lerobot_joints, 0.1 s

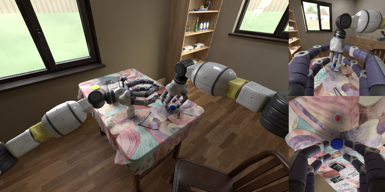R joints 88 9 -89 51 -95 77 103, 967 -74 35, 18 11 -98, -50 87 0, 58, tips 30 -41 234, 29 42 235, -29 38 234, -29 -38 234. L joints 48 40 -50 97 -60 23 -148, 856 69 221, 45 -89 0, -89 -45 0, 56, tips 29 40 235, 29 -41 235, -29 -40 234, -29 40 234. Torso joints 518. Camera 159 13 660, 81 12 -57, 15 -99 0
{"right_j1.pos": 87.7, "right_j2.pos": 8.8, "right_j3.pos": -88.9, "right_j4.pos": 50.7, "right_j5.pos": -94.9, "right_j6.pos": 76.9, "right_j7.pos": 102.5, "right_grip.pos": 29, "right_thumb_x.pos": 30.0, "right_thumb_y.pos": -41.4, "right_thumb_z.pos": 234.4, "right_index_x.pos": 29.5, "right_index_y.pos": 42.1, "right_index_z.pos": 234.8, "right_middle_x.pos": -29.5, "right_middle_y.pos": 38.1, "right_middle_z.pos": 234.1, "right_ring_x.pos": -29.5, "right_ring_y.pos": -38.3, "right_ring_z.pos": 233.9, "left_j1.pos": 48.4, "left_j2.pos": 40.0, "left_j3.pos": -50.1, "left_j4.pos": 97.4, "left_j5.pos": -60.5, "left_j6.pos": 23.5, "left_j7.pos": -147.5, "left_grip.pos": 28, "left_thumb_x.pos": 29.3, "left_thumb_y.pos": 40.3, "left_thumb_z.pos": 234.8, "left_index_x.pos": 29.5, "left_index_y.pos": -40.8, "left_index_z.pos": 235.0, "left_middle_x.pos": -29.5, "left_middle_y.pos": -40.2, "left_middle_z.pos": 234.4, "left_ring_x.pos": -29.5, "left_ring_y.pos": 40.2, "left_ring_z.pos": 234.4, "t1.pos": 517.7}

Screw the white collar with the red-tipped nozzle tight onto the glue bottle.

{"right_j1.pos": 87.7, "right_j2.pos": 8.8, "right_j3.pos": -88.9, "right_j4.pos": 50.7, "right_j5.pos": -94.9, "right_j6.pos": 76.9, "right_j7.pos": 102.5, "right_grip.pos": 28, "right_thumb_x.pos": 30.0, "right_thumb_y.pos": -41.1, "right_thumb_z.pos": 234.3, "right_index_x.pos": 29.5, "right_index_y.pos": 41.4, "right_index_z.pos": 234.7, "right_middle_x.pos": -29.5, "right_middle_y.pos": 40.7, "right_middle_z.pos": 234.4, "right_ring_x.pos": -29.5, "right_ring_y.pos": -40.6, "right_ring_z.pos": 234.7, "left_j1.pos": 48.4, "left_j2.pos": 40.0, "left_j3.pos": -50.1, "left_j4.pos": 97.4, "left_j5.pos": -60.5, "left_j6.pos": 23.5, "left_j7.pos": -147.5, "left_grip.pos": 28, "left_thumb_x.pos": 29.3, "left_thumb_y.pos": 40.6, "left_thumb_z.pos": 234.8, "left_index_x.pos": 29.5, "left_index_y.pos": -41.1, "left_index_z.pos": 235.1, "left_middle_x.pos": -29.5, "left_middle_y.pos": -39.9, "left_middle_z.pos": 234.4, "left_ring_x.pos": -29.5, "left_ring_y.pos": 39.9, "left_ring_z.pos": 234.4, "t1.pos": 517.6}
